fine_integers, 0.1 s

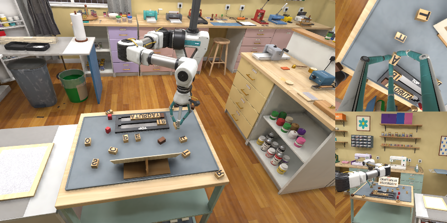R 616 -35 69, 2 0 -100, 44 -90 1, 24, tips 0 -4 199, 23 13 199, -22 12 199. Base. Camera 1327 -64 721, -78 -4 -63, -10 99 6
61607,-3497,6930,30581,7060,344,2419,0,-417,19882,2313,1262,19919,-2190,1198,19942,0,0,0

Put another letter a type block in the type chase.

61266,-5824,7412,28048,14290,527,929,0,-74,19772,1572,918,19758,-1453,867,19776,-5,-1,0
